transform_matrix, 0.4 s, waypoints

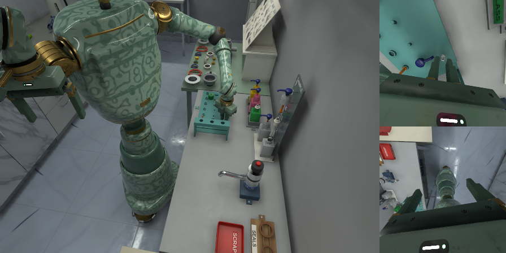R 279 -361 522, 0 0 -100, -72 -69 0, 110. L 383 322 46, 1 1 -100, 99 -15 0, 17. Base. Camera 782 -453 880, -44 53 -72, 78 63 -1
right matrix: 0.691 -0.723 0.002 0.279 -0.723 -0.691 0.005 -0.361 -0.002 -0.005 -1.000 0.522; gripper: 0.110
left matrix: 0.150 0.989 0.007 0.383 0.989 -0.150 0.012 0.322 0.013 0.005 -1.000 0.046; gripper: 0.017
base: 0.000 0.000 0.000

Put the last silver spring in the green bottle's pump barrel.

left matrix: 0.150 0.989 0.007 0.384 0.989 -0.150 0.012 0.324 0.013 0.005 -1.000 0.029
